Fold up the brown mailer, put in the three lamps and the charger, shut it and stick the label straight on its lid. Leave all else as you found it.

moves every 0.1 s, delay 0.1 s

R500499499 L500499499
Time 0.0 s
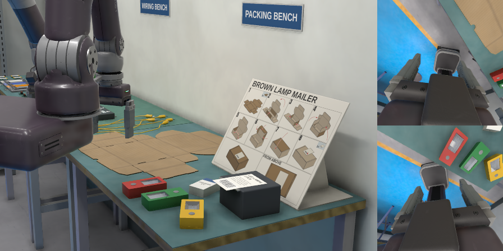C514 R453592582500600501593500463094e448470555 L394597651500600501593500462094e376488607

R500496499 L500496499
R500489499e500491500 L500489499e500491500
R499482499e500482501 L500481499e500483500
R499477499e500478500 L500476499e500478500
R500477499e500479499 L500477499e500478500
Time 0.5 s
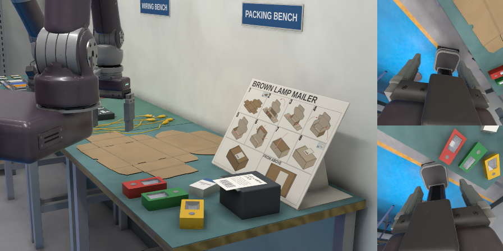C514 R453585582500600501593500463094e448464554 L394590651500600501593500462094e376481607

R500480499e501480502 L500480499e500481501
R500488499e501487505 L500488499e501487502
hold
L499499499
hold
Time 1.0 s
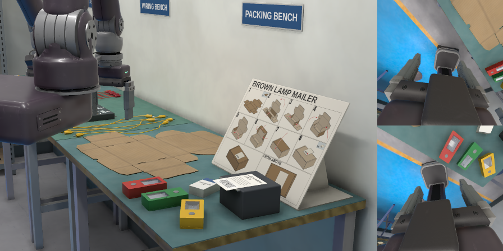C514 R453580582500600501593500463094e448458555 L394585651500600501593500462094e377476607

hold
hold
B501502498
B505508492
B511516484
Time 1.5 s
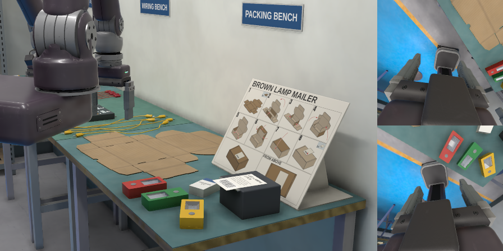C514 R453579582500600501593500462094e448458555 L394584651500600501592500462094e376475609

B517524475
B522532466
B528539459
B532545453
B535549448
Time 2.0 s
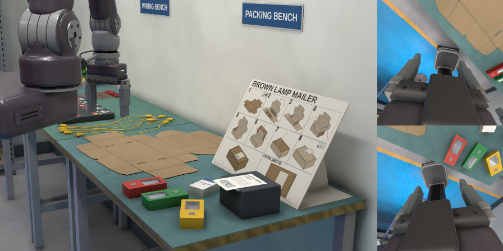C514 R449579593500600501587500450094e441458566 L400584669500600501587500450094e377476629

B538553444
B540555442
B541556441
B541555441
B539554443
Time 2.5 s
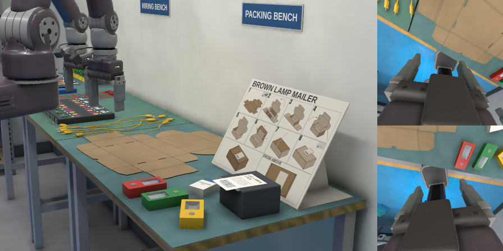C514 R446579611500600501574500433094e433458586 L415584696501600501574500433094e384476661

B537551446
B534547450
B530542456
B525536463
B520529470
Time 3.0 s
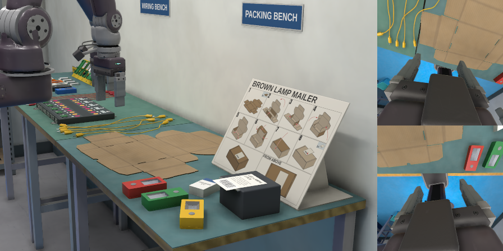C514 R447579626500600500561500421094e429458604 L431585715501600500561500421094e394475686

B514521478
B508512487
hold
hold
hold
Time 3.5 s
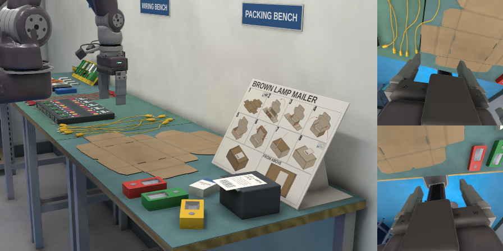C514 R448579629501600500558500418094e429458608 L435584718501600500557500418094e397475691

hold
hold
hold
hold
hold
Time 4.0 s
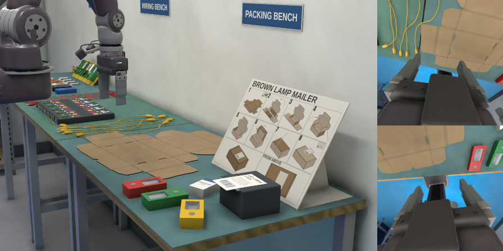C514 R448579629500600500558500418094e429458608 L435584719501600500557500418094e397475691

R518511506500500500487 L502511504500500500487
R536523514500500500473 L506524511500500500473
R545530518 L509531515
R546530518500500500487 L509530515500500500487
R545529517 L507529513
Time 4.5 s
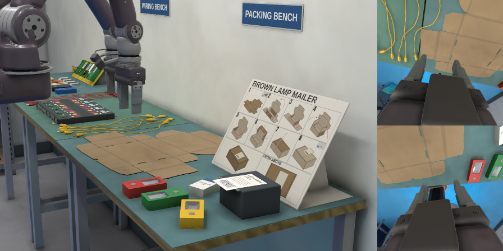C514 R465591636499600500558500418054e443470615 L439596724500600500557500418054e402486697

R544527516501500499486 L506528512501500499486
R544527516 L508528512
R544528516500500499487 L509528512500500500487
R545530517500501499500 L510529512
R544531518501501499486 L511529512500500500486
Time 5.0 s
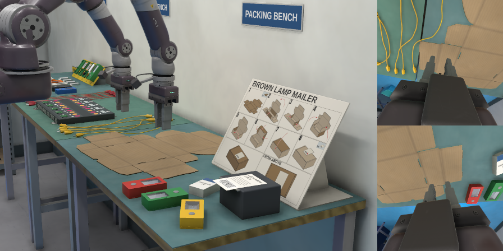C514 R488606645499600499557500418027e458491621 L444612731500600500557500418027e407504702

R541534518 L512528512
R537537517501500499487 L512528511501500499487
R533541517 L513527511
R528540516500500498500 L514525510
R516526510 L509516506
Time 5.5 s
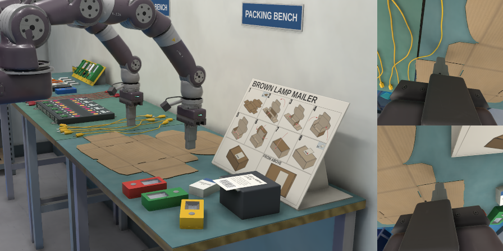C514 R508626654499600499557500418000e466522624 L451627737500600500557500418000e409525704

R505509503
hold
hold
hold
hold
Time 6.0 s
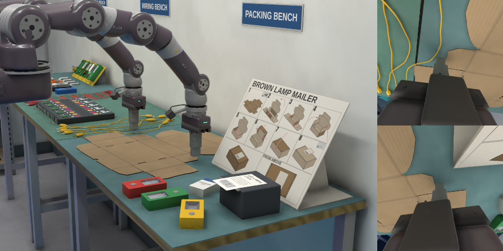C514 R509629655500600500557500418000e466526624 L452629738500600500557500418000e409528704

hold
L499498499
hold
hold
hold
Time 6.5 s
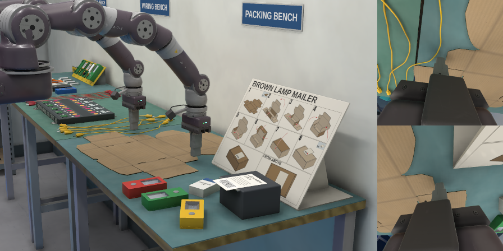C514 R509629655500600500557500418000e466526624 L452629738500600500557500418000e409527704

hold
R499507499 L498507499
R498515498 L497514499
R498516498 L497515499
R498512498501499500500 L498511499
L498506499
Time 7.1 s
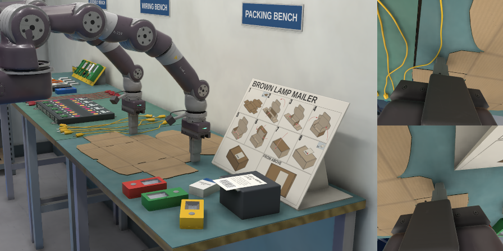C514 R509635655500600500557500418000e465532624 L451634738500600500557500418000e409533704

R499503499500500500500
hold
hold
R497502502 L500503495
R495501505 L502502492
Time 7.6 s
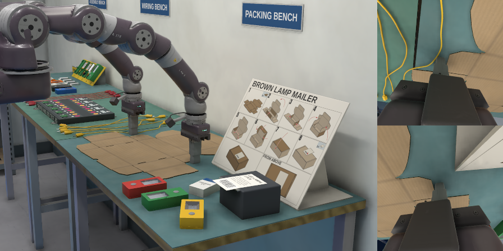C514 R509635655500600500557500418000e465533624 L451634738501600501557500418000e409533704

R494500507 L503500493
R494500505 L503500494
R496500503
hold
hold
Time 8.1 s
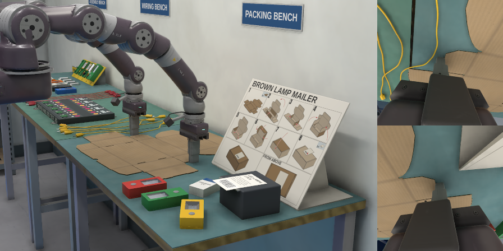C514 R507635657501600500557500418000e465532625 L452634736500600501557501418000e409533703

R497499502
R497497502
R497493502
R496488503
R495483505
R493478508
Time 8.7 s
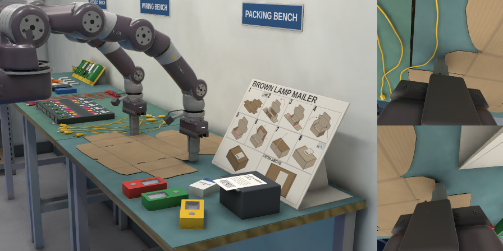C514 R507632657501600500557499418000e464528626 L452634736500600501557501418000e409533703

R490476512
R487477517
R483483523
R478490528
R476499532
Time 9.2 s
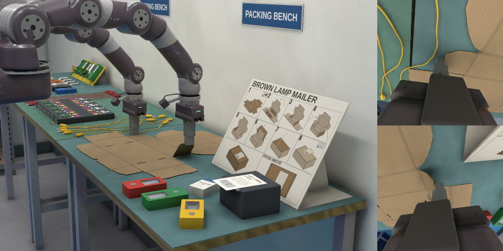C514 R501621665500600499557499418000e460519631 L452634736500600501557501418000e410533703

R477503533
R478514529
R482522525
R487526516
R493525509
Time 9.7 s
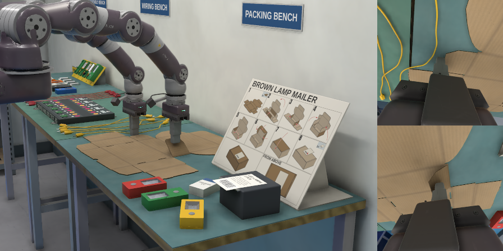C514 R491627681500600500557500418000e453532638 L452634736500600500557500418000e410532703

R497516503 L501500497
L502500496
R499503499
hold
hold
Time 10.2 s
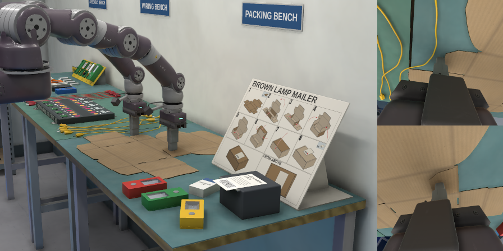C514 R490632682500600500557500418000e452537638 L453634735500600501557501418000e410533703

L502499496
L502497495
L502493495
L502488495
L503483494
L505478491
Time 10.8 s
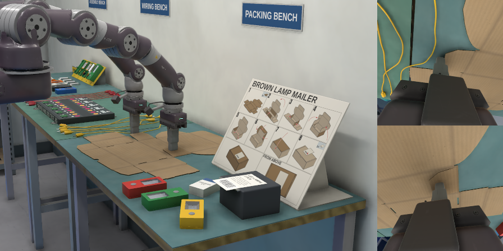C514 R490632682500600500557500418000e452537638 L453630735500600501557501418000e410528703

L508476487
L512477482
L516482475
L520489470
L522500466
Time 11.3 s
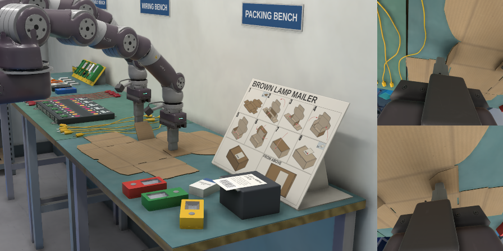C514 R490632682500600500557500418000e452537638 L460620725500600501557501418000e414518697

L523505467
L520514469
L517521474
L511525482
L506522490
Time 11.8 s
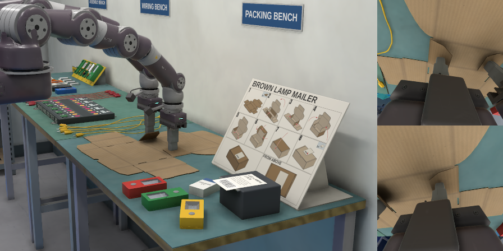C514 R490632682500600501557500418000e452537638 L470628711500600500557500418000e419529688

L502513495
R498500498 L500502499500500500500
R500486496 L499485501
R500469492 L496470502
R496458483 L485460501
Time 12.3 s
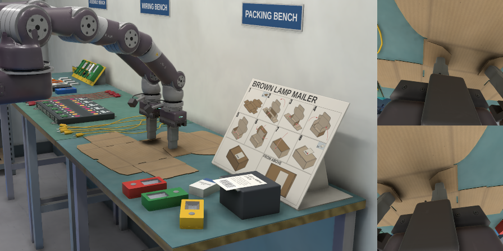C514 R490627681500600500557500418000e453528638 L470626710500600500557500418000e419526688

R489459472 L471460498
R484471460 L458472498
R483485452 L449486500499500500500
R483495448500500501500 L446495502
R483498448 L446498502499500500500
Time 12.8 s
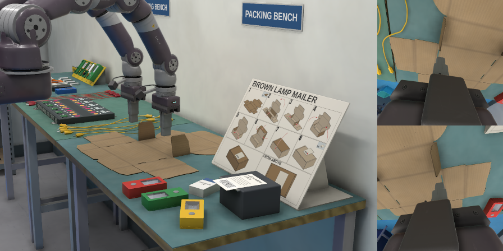C514 R483615661500600501557501418000e454501631 L449614711501600500557499418000e412501691

R482500448500500502500 L445500501499500500500
R481501448 L445501499499500500500
R478505450500500501500 L446505496499500500500
R476511453 L448511493499500500500
R475519458500500500500 L452519490
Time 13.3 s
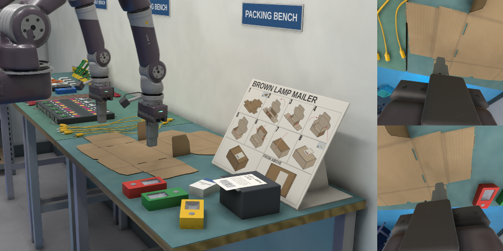C514 R473618635498600502557503418000e456494620 L421617710502600498557497418000e401494697

R475526464 L458526489
R482532476500500500500 L472532492
R490534487 L484534495
R495527494 L493527497
R499517498 L498517499
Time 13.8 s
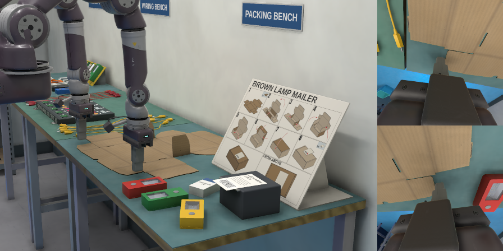C514 R465634624498600502557503418000e455508615 L408633706502600498557497418000e397507699

R500507500
L499501499
hold
hold
R497501502500500501500 L501500497
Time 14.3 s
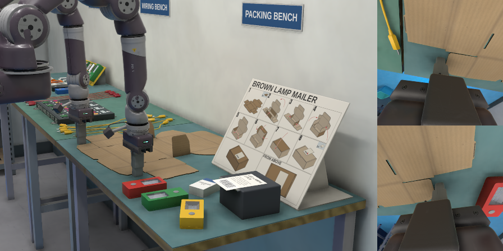C514 R466635624499600503557503418000e455509615 L408634707502600498557497418000e397509699

R496501505 L503500496
R495500506 L504500495
R496500506 L503500496
hold
hold
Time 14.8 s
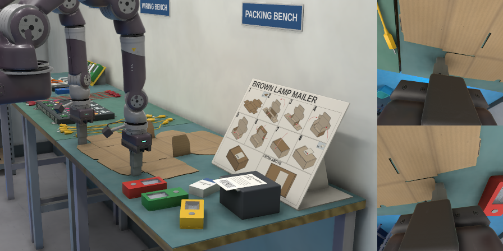C514 R464635626499600502557503418000e455509617 L409634705501600498557498418000e398509698

hold
R498499502
R498497503
R498493503
R498489503
R496483505
R495478508
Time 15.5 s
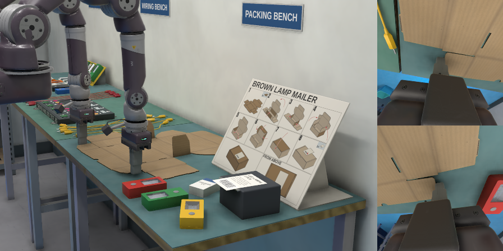C514 R464632626499600502557502418000e455505618 L409634705501600499557498418000e399509698

R492476513
R489477518
R484482524
R481489529
R478500533500500501500
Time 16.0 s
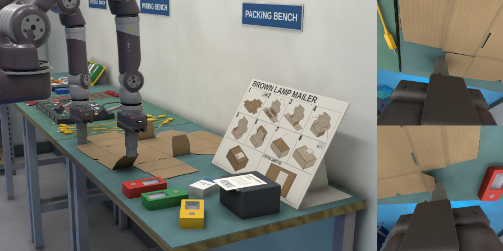C514 R459620634499600502557502418000e449494625 L409634705501600499557498418000e399509698

R478508535
R480513532
R482521527
R488525518e492526517
R494524510
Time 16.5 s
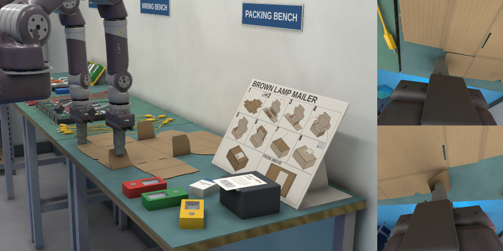C514 R447628649498600501557502418000e441503638 L409634705502600498557498418000e398509698

R498515505 L502500498
L503500497
hold
hold
L502499497
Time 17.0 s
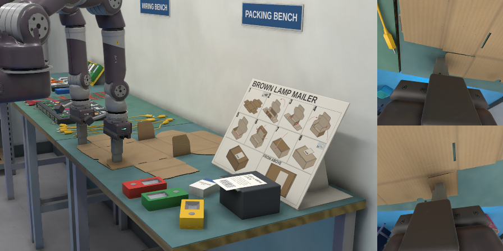C514 R447633651498600502557503418000e441507639 L409634705501600499557498418000e399509698

L502497497
L503493497
R500502501500500501500 L503488496
L505483495
L506478492
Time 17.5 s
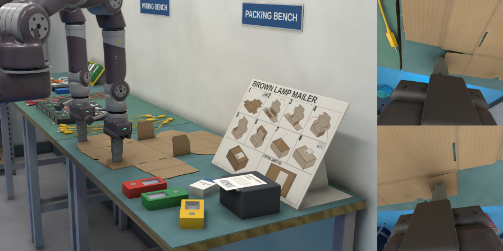C514 R447633651498600501557502418000e441507640 L409630704501600499557498418000e399505697

L510476488
L513477483
L517482477
L521489472498501500500
L524499468
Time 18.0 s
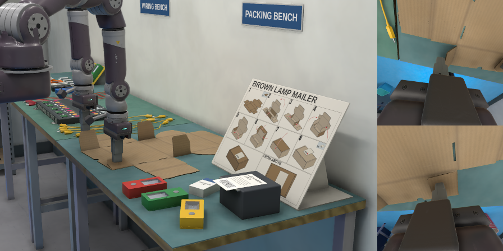C514 R447633651498600502557503418000e441507640 L416620695501600498557498418000e404495690

L525504468
L522514470500500500500
L519522474
L513524483
L507521491
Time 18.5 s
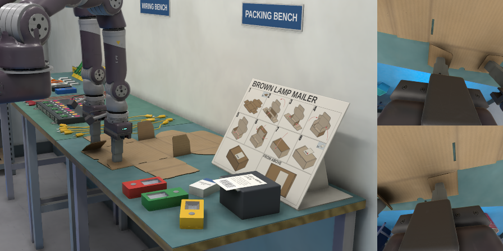C514 R447633651497600502557503418000e441507639 L426629680500600498557498418000e414503678

L503512496
R500499499 L501501499
R501485498 L500484501
R502469496 L498470502
R503460494 L497463503
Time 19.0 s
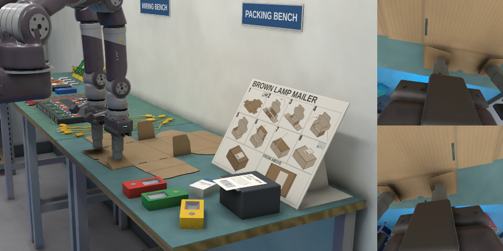C514 R447627651497600502557503418000e441501638 L427626680501600497557497418000e413500677

R502463494500496500500 L497465503500504500500
R501477496501477500500 L498478502500522499500e498479502
R500492498501457500500e499494496 L498492500500543499500e497493501
R500499499501447499500 L498499500500554499500
R499499501502447499515 L499499500500553499523
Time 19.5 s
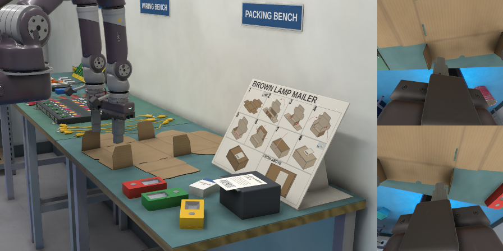C514 R448617649497600502591503458000e441491635 L426616681501600497508497400000e411491678

R501499514503460499500 L497497502500539499500
R503501528504474500515 L494496503500525499527
R504502536505481501500 L492496505500517499500
R504502538505483501515 L492496506500516499522
R505502538505483500500 L493496506500516499500
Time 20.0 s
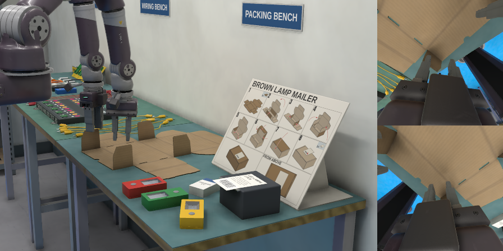C514 R450617664495600507599504510044e439496638 L424614683501600497458498409068e407490679

R505502538506483500515 L493497505500516500523
R504505537506483500500 L493499506500516500500
R503511535506483501514 L494500506501516499503
R502519530506483501500 L495501506501516499500
R500526523506483500511 L495503506500516500500
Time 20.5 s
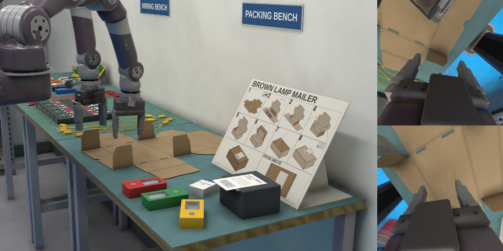C514 R452623683491599513591503542073e439507642 L421614687501600497433499426094e404490681

R499529516505485500500 L496506504500516500500
R498529510504488500500 L496509503500515499500
R499523505503493500500 L497521503500510499500
R499516501 L498530503501505499500
R498512497 L498523501501502500500
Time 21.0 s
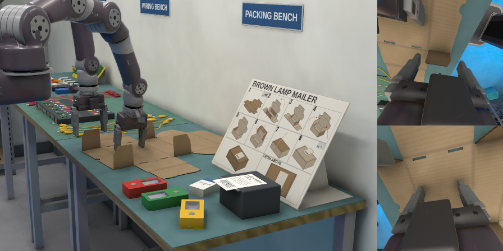C514 R452633688489598517582499558084e439520644 L419623689501600497418500443094e404499684

R498512497
hold
hold
hold
L501500501
L504500503
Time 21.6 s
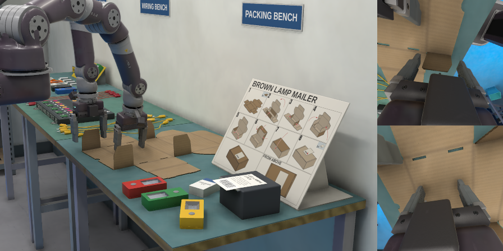C514 R452633688489598517582499558084e439520644 L419625689501600498418500443094e405501684

L509500507499499500500
L511498508499498500500
L508496506
L507492505
L509488506
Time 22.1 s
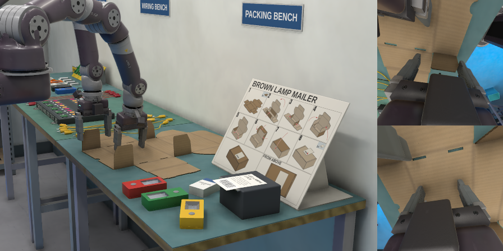C514 R452633688489598517582499558084e439520644 L423624692501600497419499442094e405500686

L514484510
L519483513
L523485516
L527488518502500499500
L529493519503500499500
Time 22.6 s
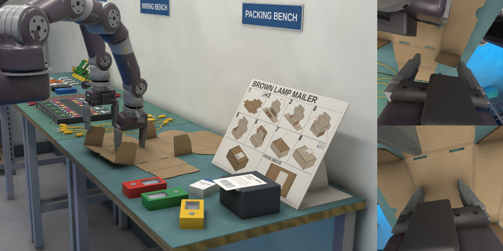C514 R452633689489598518582499557084e439521644 L430615698499600496419497442094e406495687

L530499519
L528505518503500498500
L524510516
R496500498 L518511512
R495477500 L510510506503500498500
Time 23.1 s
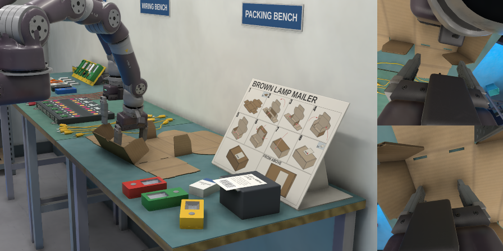C514 R452633688489598517582500557084e439520644 L443614706498600497419497442094e409500689

R494454500 L503509502
R494442495
R484454484
R469476474500499501500
R466501473499499501472
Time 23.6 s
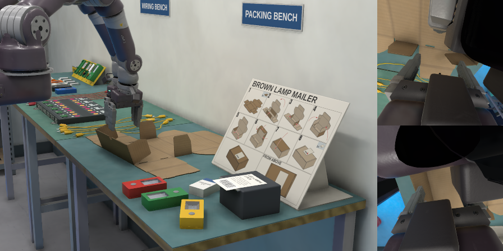C514 R444612683488598518581499558084e434497640 L444615707498600499419498442094e410501689

R478521482
R490526491500500500460
R496518496500500500470
R500507499
hold
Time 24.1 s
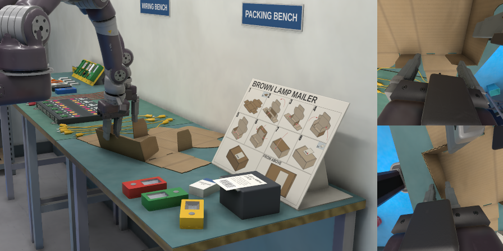C514 R438621678488598517581500559026e432503641 L444615707498600499419498442094e410501689

hold
R499499499500500500474
L498506498501500498500
L497505498
hold
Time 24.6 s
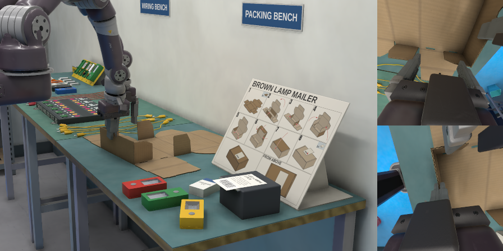C514 R439621678488598517581499559002e432502640 L444616706499600499419499441094e410502689

L503499501
L517495511
L533491523
L541493531
L541501531
